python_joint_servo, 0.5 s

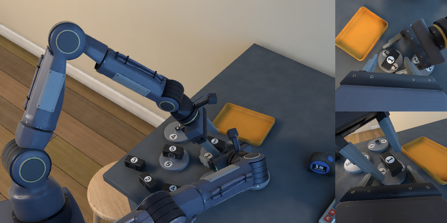R joints -22 95 -4 19 46 74 81, 585 246 888, -26 81 -52, 95 30 0, 89. L joints 21 34 18 100 -47 23 13, 580 256 929, 48 -11 -87, -23 -97 0, 74. Torso joints 524. Camera 357 -824 2162, 7 71 -70, 97 -20 -11
right.servo_j([-0.382, 1.655, -0.072, 0.337, 0.807, 1.284, 1.411])
right.gripper.move(0.089)
left.servo_j([0.366, 0.593, 0.313, 1.738, -0.824, 0.403, 0.224])
left.gripper.move(0.074)
torso.move(0.524)

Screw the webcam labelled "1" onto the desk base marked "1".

right.gripper.move(0.073)
left.servo_j([-0.237, 0.682, -0.259, 1.707, -1.027, 0.545, 1.408])
